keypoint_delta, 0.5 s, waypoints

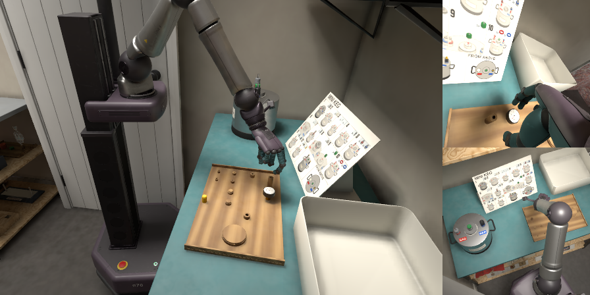R 180 497 726, 0 100 0, 69 1 -73, 51, tips 15 14 124, 24 79 125, 6 80 125, -10 40 66, -22 39 60. Base. Camera 1394, 2 51 86, 100 -4 0

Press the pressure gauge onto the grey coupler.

R500545450509501499493500498t500500500i500500500m500500500r500500500l500500500 B500500500
